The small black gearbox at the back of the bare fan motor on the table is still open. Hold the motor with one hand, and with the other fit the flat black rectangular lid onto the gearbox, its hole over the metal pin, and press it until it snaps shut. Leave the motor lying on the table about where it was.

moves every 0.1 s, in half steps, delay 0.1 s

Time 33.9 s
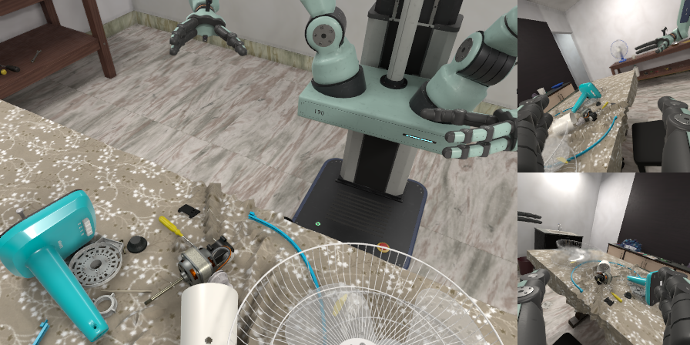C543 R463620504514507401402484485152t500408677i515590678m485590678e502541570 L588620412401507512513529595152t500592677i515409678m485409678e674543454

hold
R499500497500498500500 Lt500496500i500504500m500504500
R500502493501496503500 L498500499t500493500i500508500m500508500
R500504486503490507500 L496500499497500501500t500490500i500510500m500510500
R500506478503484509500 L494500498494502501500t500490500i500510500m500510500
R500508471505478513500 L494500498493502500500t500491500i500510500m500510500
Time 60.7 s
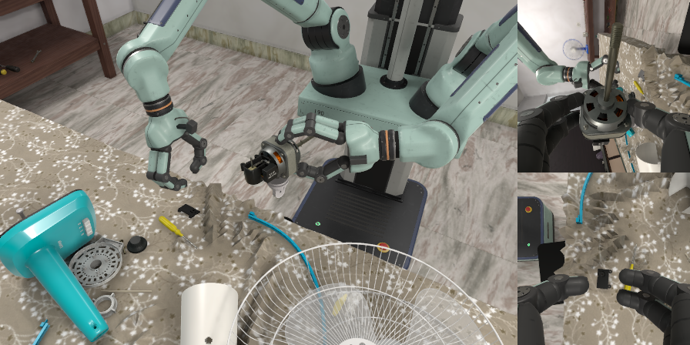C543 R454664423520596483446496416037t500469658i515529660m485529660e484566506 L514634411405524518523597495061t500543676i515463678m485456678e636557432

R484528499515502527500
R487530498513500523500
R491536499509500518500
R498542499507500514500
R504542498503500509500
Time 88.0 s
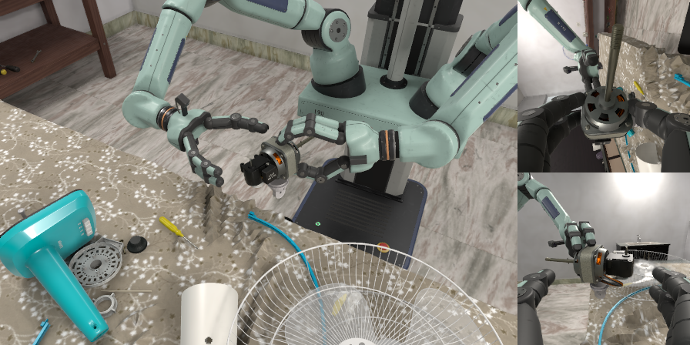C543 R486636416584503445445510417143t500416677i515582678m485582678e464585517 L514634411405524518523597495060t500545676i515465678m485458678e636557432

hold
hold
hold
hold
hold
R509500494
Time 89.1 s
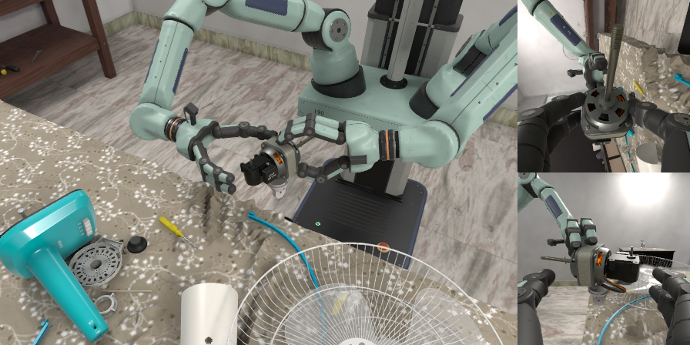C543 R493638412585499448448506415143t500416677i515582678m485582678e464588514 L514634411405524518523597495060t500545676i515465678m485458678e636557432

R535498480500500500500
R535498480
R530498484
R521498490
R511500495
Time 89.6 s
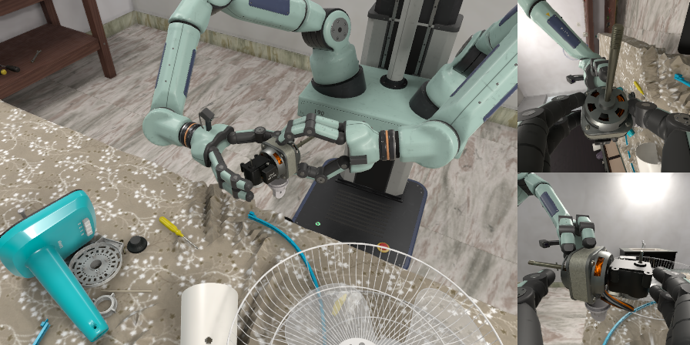C543 R501638407585498448448506415143t500416677i515582678m485582678e466587510 L514634411405524518523597495060t500545676i515465678m485458678e636557432

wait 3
Rt500504500i500497500m500497500
Rt500506500i500495500m500495500
hold
Ri500496500m500496500
Rt500501500i500496500m500496500
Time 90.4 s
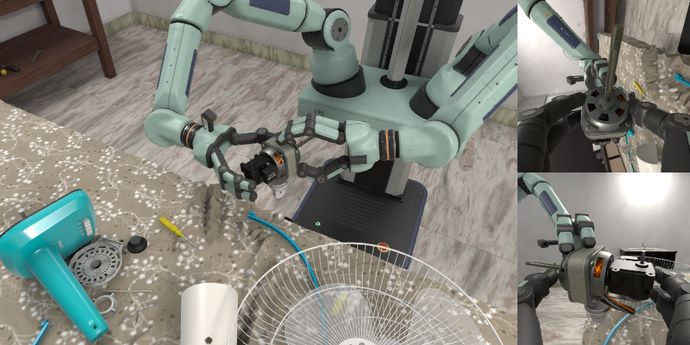C543 R502638406585498448448506415135t500421677i515578678m485578678e467586510 L514634411405524518523597495060t500545676i515465678m485458678e636557432

Rt500502500i500496500m500496500
Rt500503500i500496500m500496500
Rt500503500i500496500m500496500
Rt500503500i500496500m500496500
Rt500503499i500495500m500496500
Rt500503499i500501500m500496500
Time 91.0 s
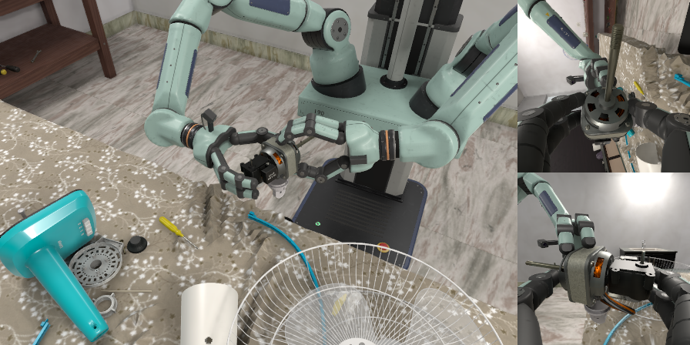C543 R502638406585498448448506415122t500426677i515571678m485570678e467586510 L514634411405524518523597495060t500545676i515465678m485458678e636557432

R502498501t500503500i500501500m500495500
Rt500504500m500495500
Rt500498500m500495500
Rt500498500m500495500
Rt500505501i500496501m500496501
Rt500520501i500486501m500487500
Rt500532500i500477501m500478500
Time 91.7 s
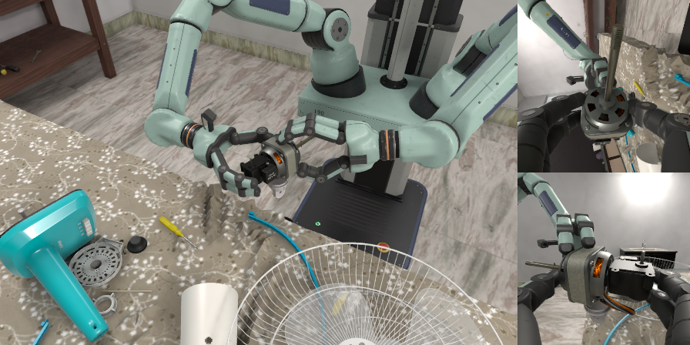C543 R502638406585498448448506415117t500428677i515571678m485564678e467586510 L514634411405524518523597495060t500545676i515465678m485458678e636557432

Rt500534499i500474501m500474499
Rt500534498i500473500m500472499
Rt500533498i500472500
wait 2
L502498501500500500500
hold
L502498501
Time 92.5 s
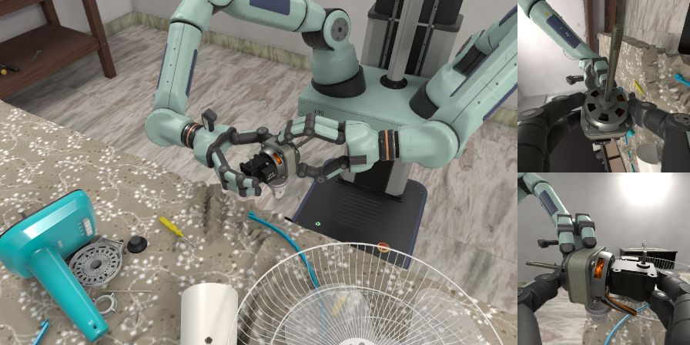C543 R502638406585498448448506415110t500433676i515569678m485563678e467586510 L514634411405524518523597495060t500545676i515465678m485458678e636557432

hold
L502498501500500500500
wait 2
L502498501
Lt500467491
Lt500484497i500510497m500510498
Lt500501500i500501500m500501500
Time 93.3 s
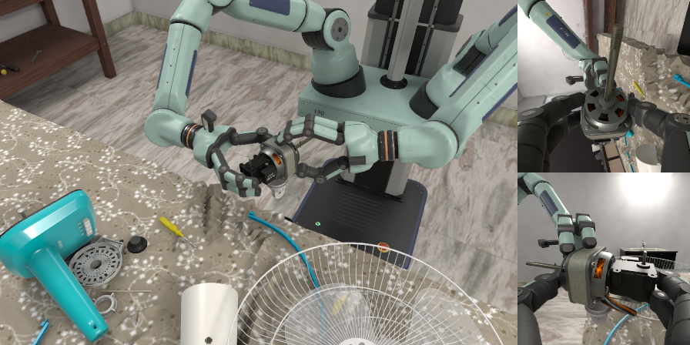C543 R502638406586498448448506415110t500433676i515569678m485563678e467587510 L514634411405524518524597495060t500544676i515465678m485458678e636557432

Li500499500m500499500
hold
Lt500499500i500498500m500498500
Lt500499500i500498500m500498500
Lt500503500i500494500m500495500
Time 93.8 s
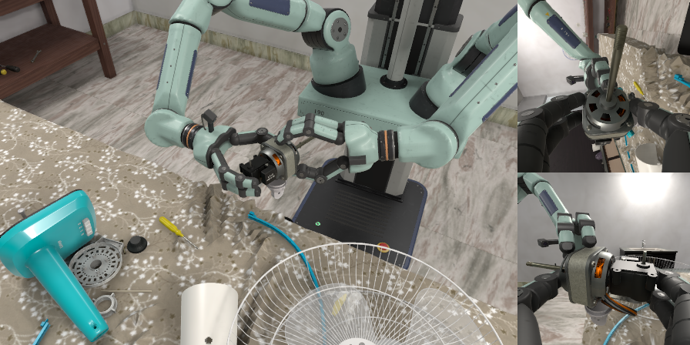C543 R502639406585499448448506415110t500433676i515569678m485563678e467587510 L514634411405524518523597495066t500548677i515464678m485457678e636557432

Lt500507500i500488500m500492500
Lt500511500i500484500m500489500
Lt500512500i500484500m500488500
Lt500510500i500486500m500488500
Lt500509500i500487500m500489500
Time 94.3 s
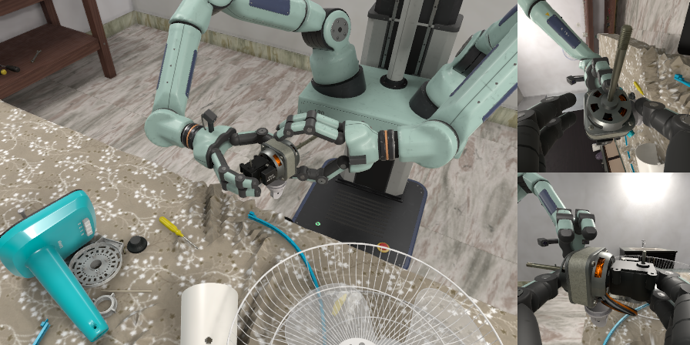C543 R502639406585499448448505415110t500433676i515569678m485563678e467587510 L514634411405524518523597495086t500558677i515450678m485447678e636557432

Lt500510500i500488500m500489500
Lt500509500i500490500m500491500
Lt500505500
Lt500501500m500498500
Lt500499500
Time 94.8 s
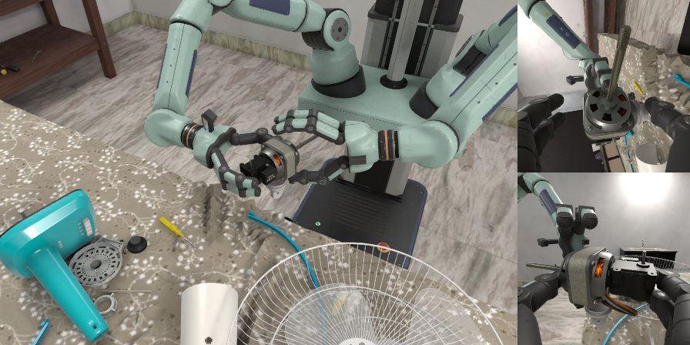C543 R502639406585499448448505415110t500433676i515569678m485563678e467586510 L514634411405524518524597495120t500573677i515431679m485430678e636557432

hold
L502498501499500502500
L504494501498500503500
hold
L502496501
L504496501
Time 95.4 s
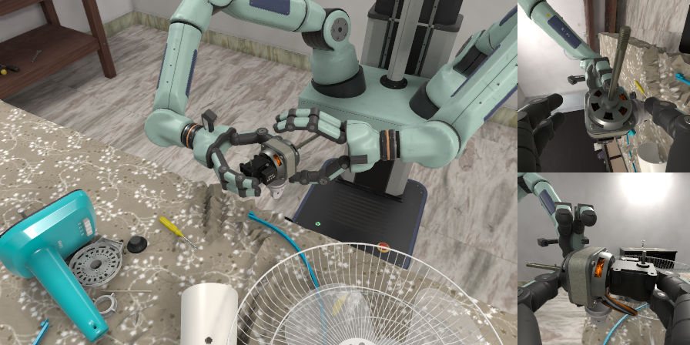C543 R502639406585499448448505415110t500433676i515569678m485563678e467586510 L514634411404523518522597494119t500572677i515430678m485429678e637557432

L511496498
L527494496
L543490493
L556484489
L560484490
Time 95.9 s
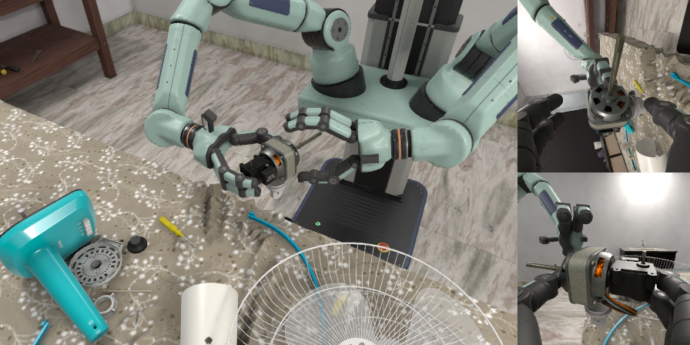C543 R502639406585499448448505415110t500433676i515569678m485563678e467586510 L521632410404523518522597494119t500572677i515430678m485429678e640555433

L560484490
L562486491
L568484488
L577480487
L571482488
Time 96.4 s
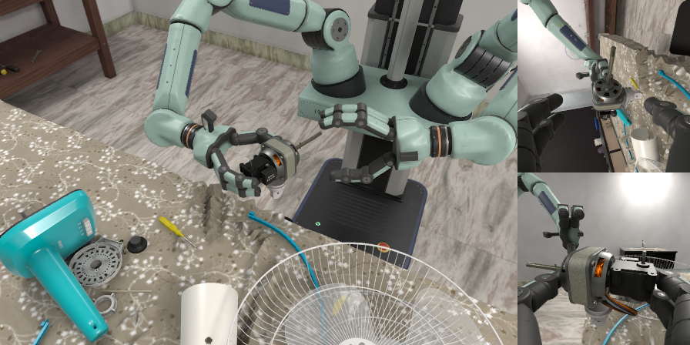C543 R502639406585499448448505415110t500433676i515569678m485563678e467587510 L538628407404523518522597494119t500572677i515430678m485429678e651551437

L556486489
L533492494
L514496497
hold
hold
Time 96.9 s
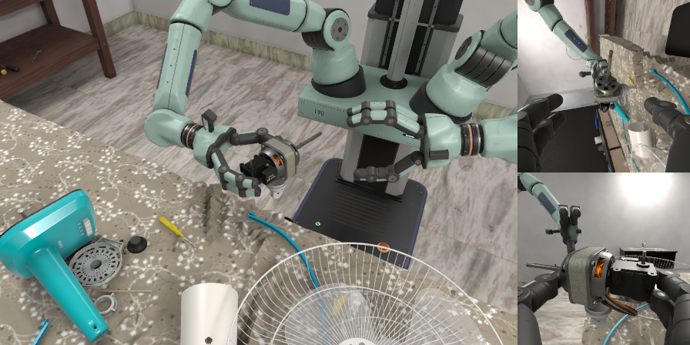C543 R502639406585499448448505415110t500433676i515569678m485563678e467586510 L548626405404523518522597494119t500572677i515430678m485429678e658549440

hold
R499494502501498503500 L501498503
R499494502498494506500
R498494503498490513500
R496494502497488519500
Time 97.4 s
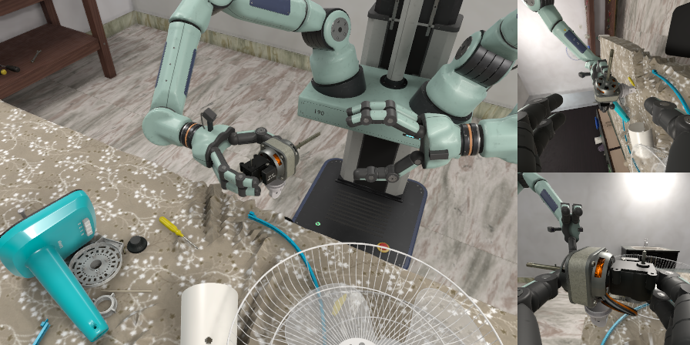C543 R502639406587501451450503413110t500433676i515569678m485563678e467586509 L548626405404523518522597494119t500572677i515430678m485429678e658549440

R493492503495486525500
R495494504494482530500
R495494504493482532500
R493494503490482532500
R493492503489482531500
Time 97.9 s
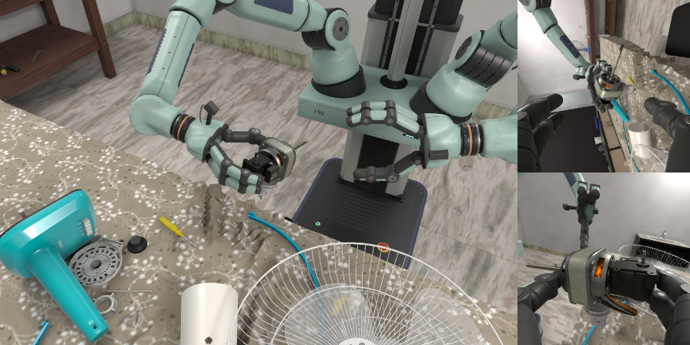C543 R500639407590520461463489408110t500433676i515569678m485562678e470584506 L548626405404523518522597494119t500572677i515430678m485429678e658549440

R492494502489482531500
R493496503487482530500
R492496502487484530500
R492498502485484529500
R493498500485482529500
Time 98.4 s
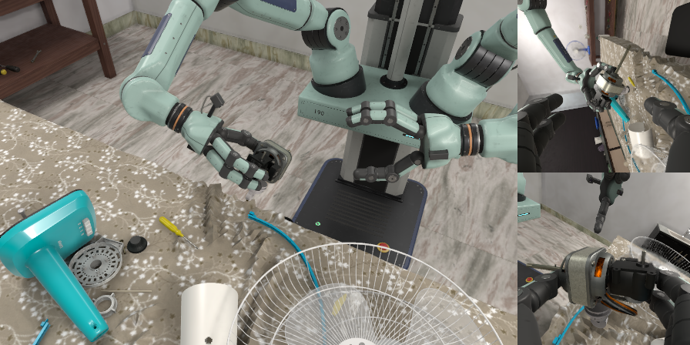C543 R498640408586542472484470406110t500433676i515569678m485562678e474580503 L548626405404523518522597494119t500572677i515430678m485429678e658549440

R493500500485482529500
R493496500484482528500
R491498499482482526500
R491500499482480526500
R491502496482480524500
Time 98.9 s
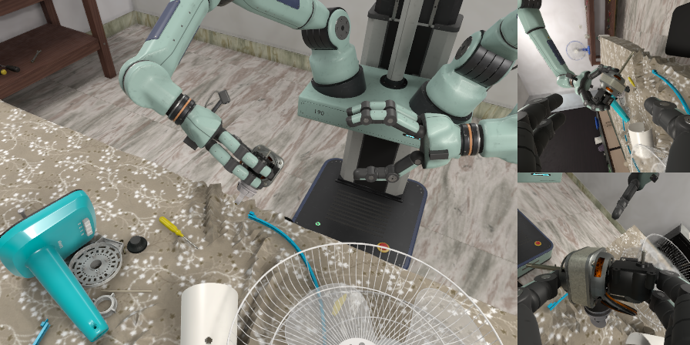C543 R496641408576561478512453412110t500433676i515569678m485562678e477577502 L548626405404523518522597494119t500572677i515430678m485429678e658549440

R491500496482480524500
R489502498482480524500
R489502498482480524500
R489504495480478523500
R488504492480478523500
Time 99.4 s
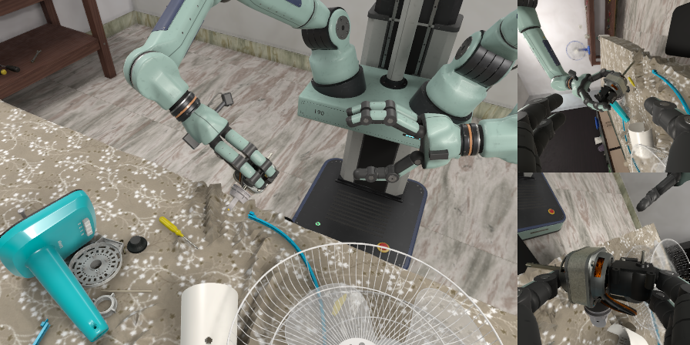C543 R493644407566572479536445425110t500432676i515568678m485562678e479574502 L548626405404523518522597494119t500572677i515430678m485429678e658549440

R488506492481476521500
R490506493481476521500
R488506492483476522500
R487506491483476522500
R487506491484474520500
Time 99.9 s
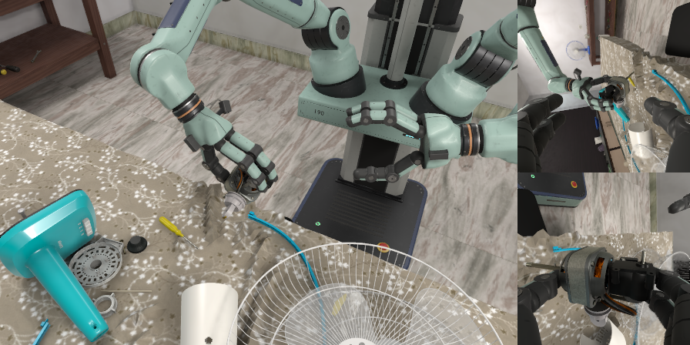C543 R490647404555581479564443448110t500432676i515568678m485562678e480573501 L548626405404523518522597494119t500572677i515430678m485429678e658549440

R487508491484472520500
R486508488484472520500
R486508488485474519500
R493502493492484512500
R497496498
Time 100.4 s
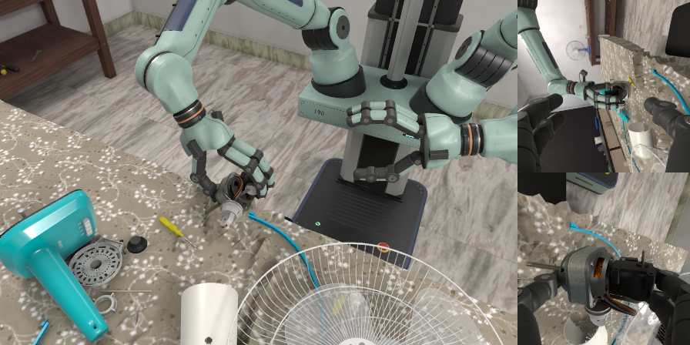C543 R486652401546586479583450474110t500432676i515568678m485562678e481574499 L548626405404523518522597494119t500572677i515430678m485429678e658549440

hold
hold
hold
R495500497494488508500
R490506490488476518500
R487512484487472523500
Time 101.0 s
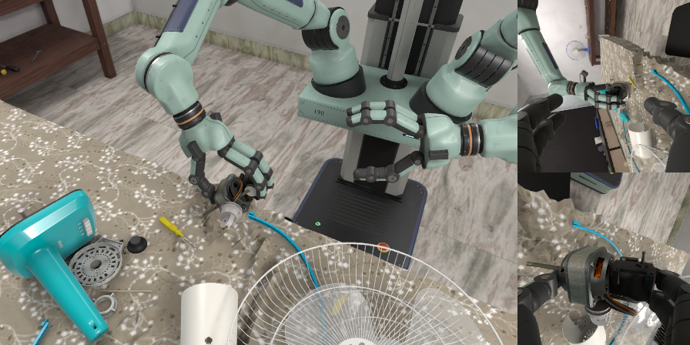C543 R485652400544587479585452478110t500432676i515568678m485562678e481575498 L548626405404523518522597494119t500572677i515430678m485429678e658549440

R487510484490472522500
R487510484490470522500
R484512484489470524500
R485512483490472525500
R485512483493472524500
